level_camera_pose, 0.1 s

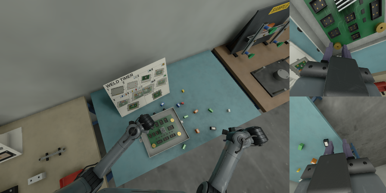R 514 778 27, 0 100 0, -4 0 -100, 32. L 9 816 93, 0 100 0, -25 0 -97, 32. Base. Camera 1714, 0 93 36, 100 0 0
R628694257500600500496500400032 L502704273500600500475500403032 B500500500

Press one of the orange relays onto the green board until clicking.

L499699274500600500484500401032
